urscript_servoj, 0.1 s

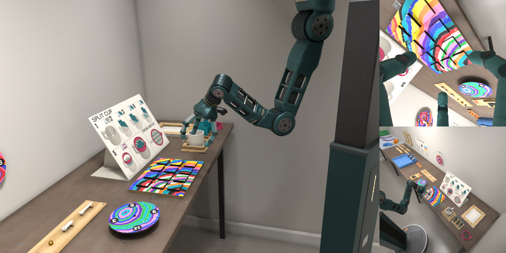R joints -58 11 121 -47 -106 -99, 371 293 183, 29 30 -91, -77 63 -4, 89, tips 0 -53 152, 46 27 152, -46 26 152. Torso joints 772. Base. Camera -434 1024 602, 71 -62 -33, -67 -74 -6
servoj([-1.0094, 0.1989, 2.1156, -0.8256, -1.8575, -1.7347])
rq_move(101)
set_thumb([0.000, -0.053, 0.152])
set_index([0.046, 0.027, 0.152])
set_middle([-0.046, 0.026, 0.152])
set_torso([0.772])
set_base([0.000, 0.000, 0.0000])

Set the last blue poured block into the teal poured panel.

servoj([-1.0143, 0.2003, 2.1183, -0.8331, -1.8552, -1.7332])
rq_move(100)
set_middle([-0.046, 0.027, 0.152])
set_base([0.000, 0.000, 0.0003])
